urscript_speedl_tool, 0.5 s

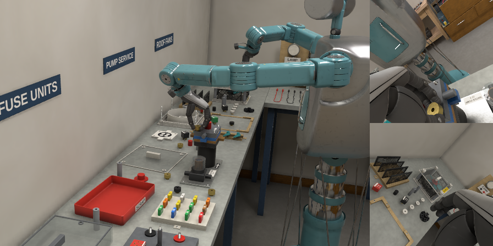R 316 429 2086, 0 100 0, 1 0 100, 96, tips 15 -12 123, 24 105 124, 6 106 125. L 67 523 1527, 0 100 0, -100 0 -9, 15, tips 15 -32 124, 24 -61 125, 6 -64 125. Base. Camera 699, 1 32 95, 100 -4 0

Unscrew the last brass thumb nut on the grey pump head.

speedl(in_tool([0.000, 0.000, 0.000, 0.00, 0.00, 0.00]), a=5) # right
rq_move(0) # right
set_thumb([0.000, 0.000, 0.000]) # right
set_index([0.000, 0.000, 0.000]) # right
set_middle([0.000, 0.000, 0.000]) # right
speedl(in_tool([0.000, -0.002, 0.001, 0.00, 0.00, -1.28]), a=5) # left
rq_move(255) # left
set_thumb([0.000, -0.003, -0.002]) # left
set_index([0.000, 0.003, -0.002]) # left
set_middle([-0.001, 0.003, -0.002]) # left
set_base([0.000, 0.000, 0.000])
